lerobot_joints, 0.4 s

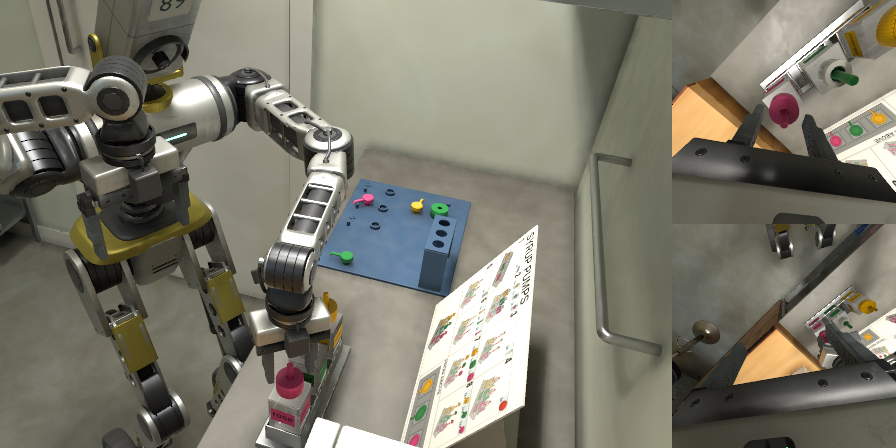R joints 144 41 -112 103 -49 97 -123, 364 -175 404, 0 0 -100, 0 100 0, 110. L joints 93 -5 -94 51 -85 88 -146, 525 -48 171, 0 0 -100, 36 93 0, 54. Torso joints 382. Base. Camera 1006 -431 920, -58 55 -60, 67 74 5
{"right_j1.pos": 144.2, "right_j2.pos": 41.1, "right_j3.pos": -112.3, "right_j4.pos": 103.0, "right_j5.pos": -48.5, "right_j6.pos": 97.3, "right_j7.pos": -123.5, "right_grip.pos": 100, "left_j1.pos": 92.7, "left_j2.pos": -4.6, "left_j3.pos": -94.5, "left_j4.pos": 51.2, "left_j5.pos": -85.1, "left_j6.pos": 87.9, "left_j7.pos": -145.6, "left_grip.pos": 49, "t1.pos": 381.9, "forward.pos": 0.0, "left.pos": 0.0, "turn_left.pos": 0.0}

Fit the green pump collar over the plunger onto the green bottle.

{"right_j1.pos": 144.5, "right_j2.pos": 40.9, "right_j3.pos": -112.1, "right_j4.pos": 102.4, "right_j5.pos": -48.3, "right_j6.pos": 97.8, "right_j7.pos": -123.7, "right_grip.pos": 100, "left_j1.pos": 99.8, "left_j2.pos": 10.2, "left_j3.pos": -93.3, "left_j4.pos": 70.8, "left_j5.pos": -80.7, "left_j6.pos": 91.6, "left_j7.pos": -128.2, "left_grip.pos": 49, "t1.pos": 378.2, "forward.pos": 0.0, "left.pos": 0.0, "turn_left.pos": 0.0}
